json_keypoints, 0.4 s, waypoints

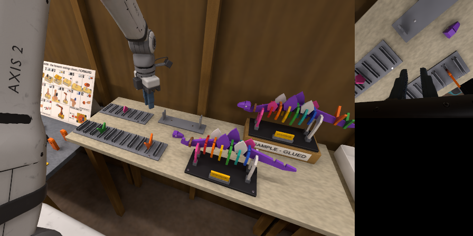R 580 125 120, 0 0 -100, -55 -83 0, 22. Base. Camera 109 -178 471, 74 29 -61, 37 -93 1
{"arm": {"points": [580.5, 124.8, 239.6, 591.6, 142.3, 119.6, 568.5, 107.6, 119.7]}, "base": [0.0, 0.0, 0.000]}

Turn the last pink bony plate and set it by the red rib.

{"arm": {"points": [618.2, 255.7, 207.9, 620.3, 275.9, 87.8, 615.0, 234.6, 88.0]}, "base": [0.1, 0.0, 0.000]}
